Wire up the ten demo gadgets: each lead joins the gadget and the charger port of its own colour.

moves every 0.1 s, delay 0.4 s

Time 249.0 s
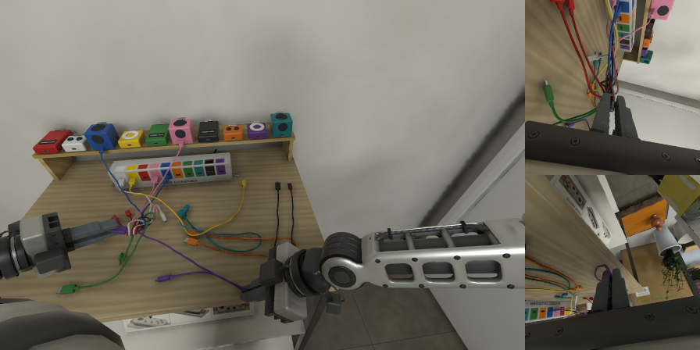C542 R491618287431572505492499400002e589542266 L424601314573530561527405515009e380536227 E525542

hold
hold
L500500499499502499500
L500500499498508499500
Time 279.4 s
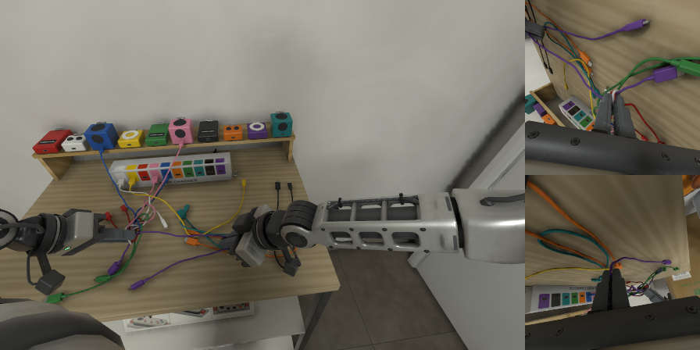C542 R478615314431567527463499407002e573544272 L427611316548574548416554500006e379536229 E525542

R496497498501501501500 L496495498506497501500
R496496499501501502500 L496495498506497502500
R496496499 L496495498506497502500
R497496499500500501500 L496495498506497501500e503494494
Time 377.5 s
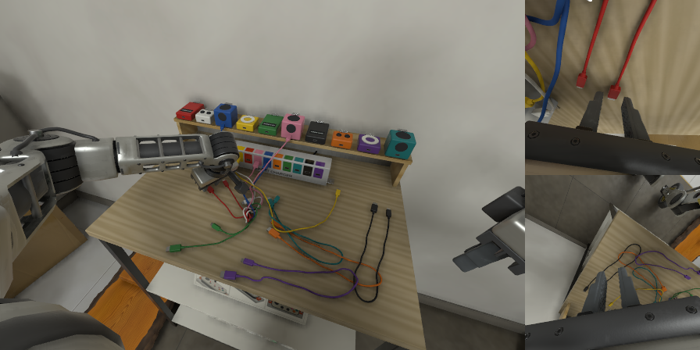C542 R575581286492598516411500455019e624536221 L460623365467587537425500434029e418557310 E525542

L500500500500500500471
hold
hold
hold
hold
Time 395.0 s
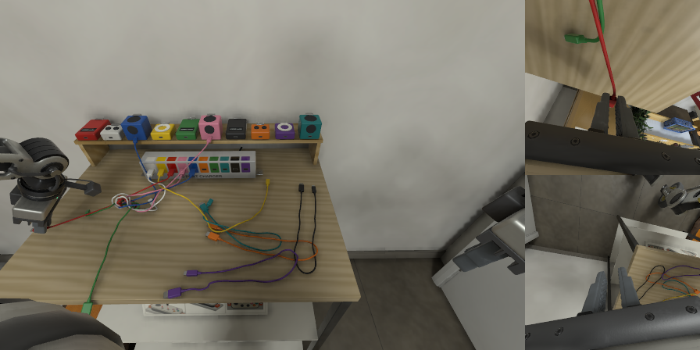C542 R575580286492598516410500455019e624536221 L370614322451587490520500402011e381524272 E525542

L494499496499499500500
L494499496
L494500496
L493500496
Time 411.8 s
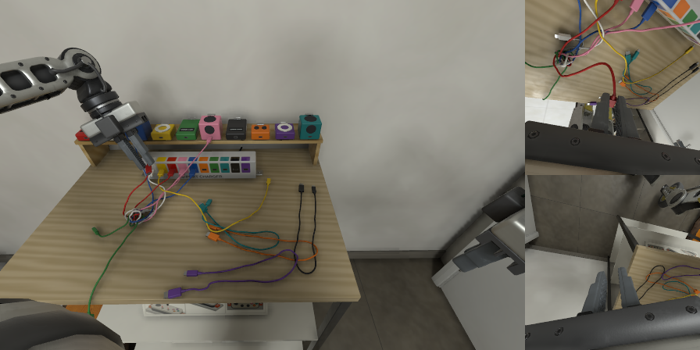C542 R575581286492598516410500455019e624536221 L434585343551582474582462542011e387533286 E525542

L490499501500458483500e483494445
L487499507501455491500e487494440
L483498511500455497500e493493445
L480499513499456500500e497495450
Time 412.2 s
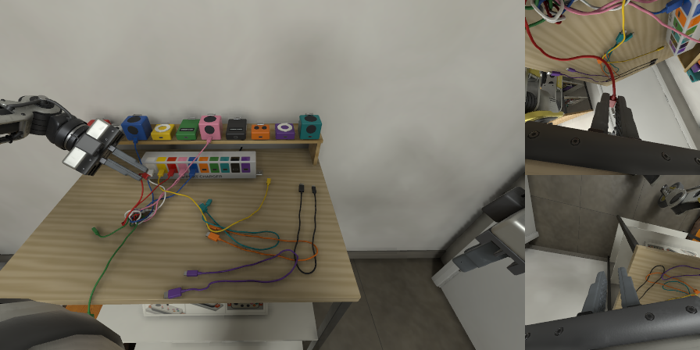C542 R575581286492598516410500455019e624536221 L434586337587549495533450580011e380531271 E525542

L476499515498456501500e500500457
L473498516497455500500
L471499514497457499500
L470499513497460499500
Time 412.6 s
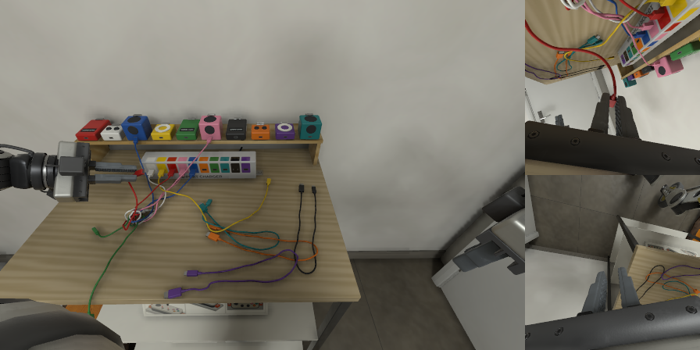C542 R575580286492598516410500455019e624536221 L428585341577538552472448581011e377528248 E525542

L468499513496460498500
L465499513495459498500
L460499515494458496500
L454500517494459493500
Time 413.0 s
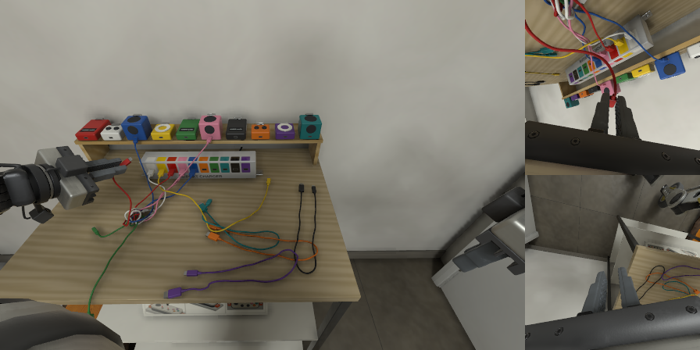C542 R575581286492598516410500455019e624536221 L416585346531541586428452549011e377535237 E525542

L449502520492470490500
L448504522490482488500
L452508522487492485500e500491519
L459510521485497484500e501492522
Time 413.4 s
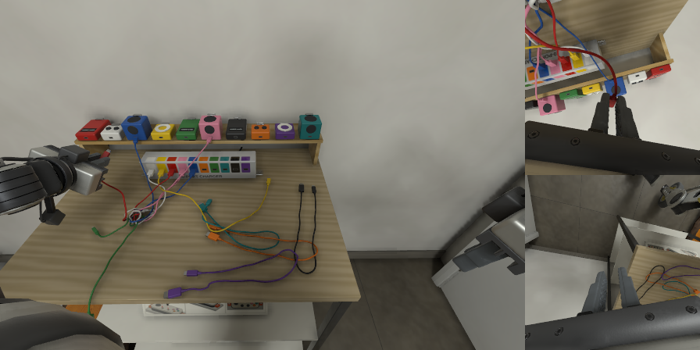C542 R575581286492598516410500455019e624536221 L401584353481547586409459502011e377542246 E525542

L466510518485501484500
L472511516486504485500
L475511514485507486500
L479511515486508487500
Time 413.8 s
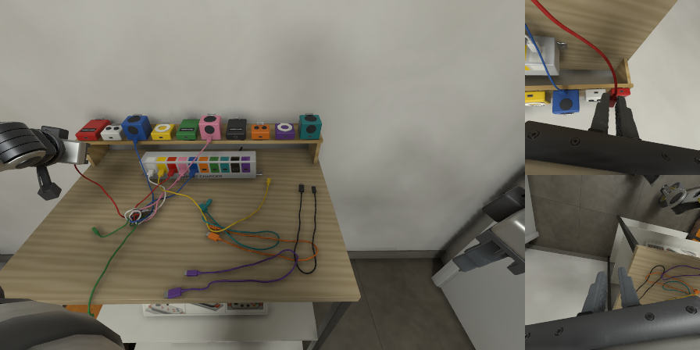C542 R575581286492598516410500455019e624536221 L380587362472566570404476485011e377538256 E525542

L488511522492506492500
L496511529
L499509527
L499506521
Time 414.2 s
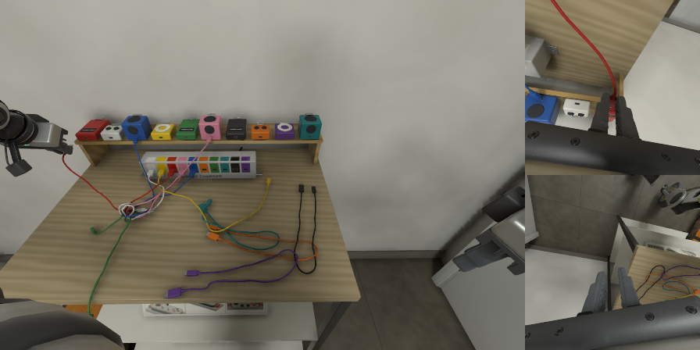C542 R575581286492598516410500455019e624536221 L368592369493584554400495495011e380535270 E525542

L498502513
L499501506
L500500502
hold
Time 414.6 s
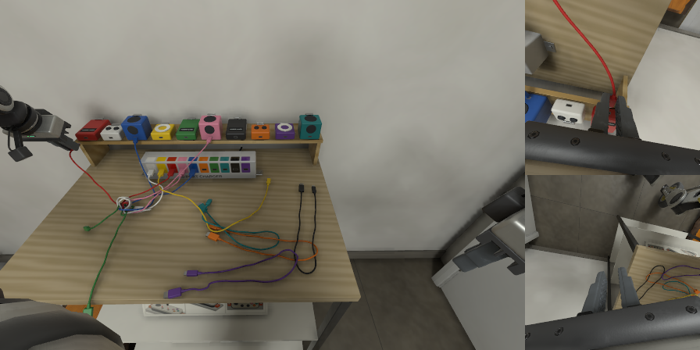C542 R575581286492598516410500455019e624536221 L366596380499586550400500499011e386533285 E525542

hold
hold
hold
L499500504
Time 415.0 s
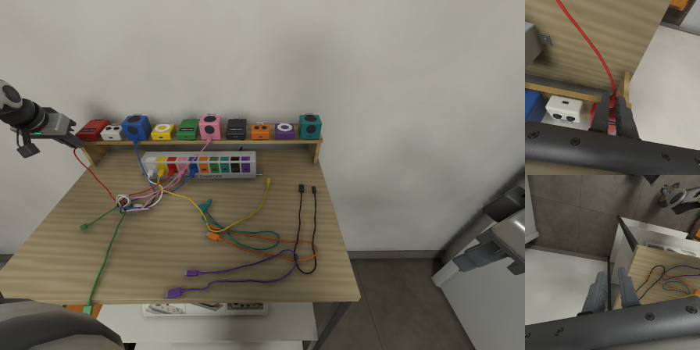C542 R575581286492598516410500455019e624536221 L366596382499586550400500499011e388533288 E525542

L499500508
L500501509
L500500508
L499500507
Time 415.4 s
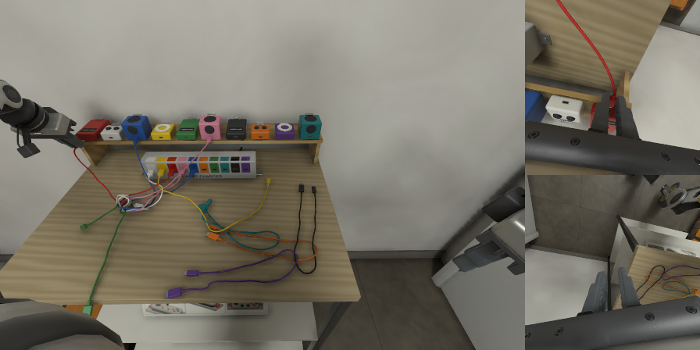C542 R575581286492598516410500455019e624536221 L366596382499586550400500499011e388533288 E525542

L499499508
L499499509
L500499512
L500500513
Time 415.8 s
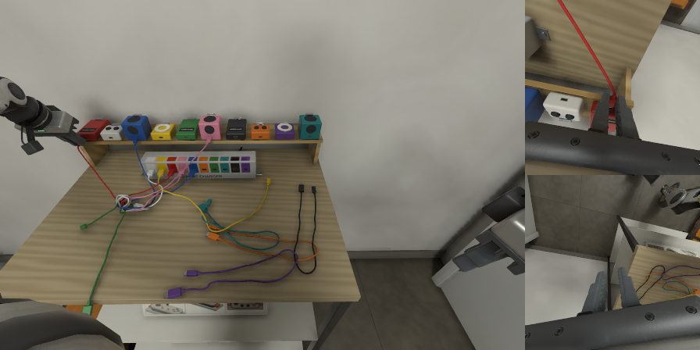C542 R575581286492598516410500455019e624536221 L365597386499587550400500499011e391533293 E525542

L500500514
hold
hold
hold
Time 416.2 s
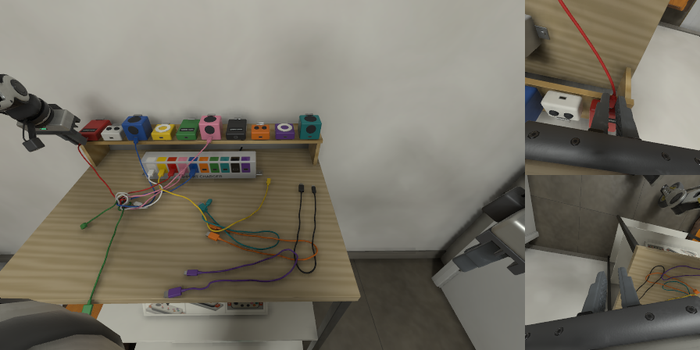C542 R575581286492598516410500455019e624536222 L365597388500588548400500499011e395534298 E525542

L499500504
L498499499
L498499497
L498499496
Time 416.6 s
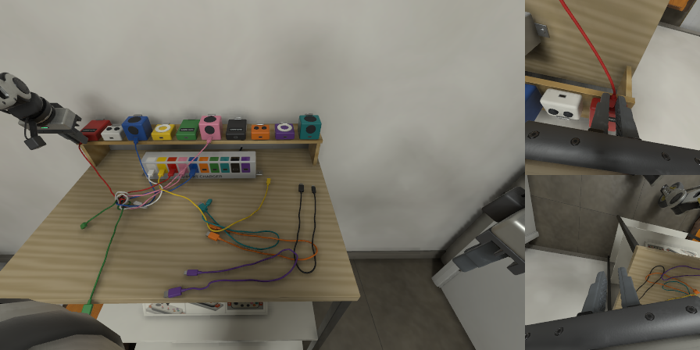C542 R575581286492598516410500455019e624536222 L365597388500588548400500499011e395534299 E525542

hold
hold
hold
L498499498499500500513
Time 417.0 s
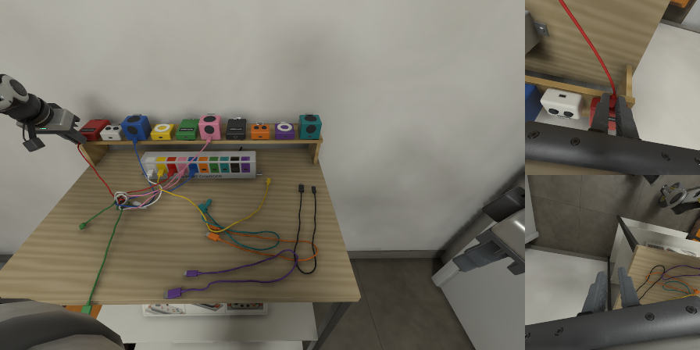C542 R575581286492598516410500455019e624536221 L365596387499586550400500499011e392533294 E525542

L498499498
L500498499
L500496498
L500488492
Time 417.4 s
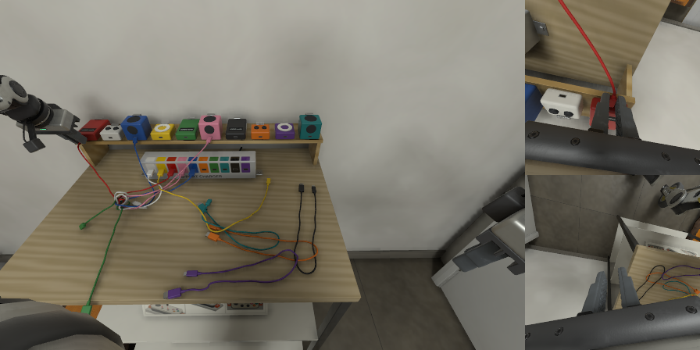C542 R575581286492598516410500455019e624536221 L365596387499586550400499499024e392534294 E525542

L501481484499498500500
L503482472495489499500
L506486462491479498500
L517496459489474498500
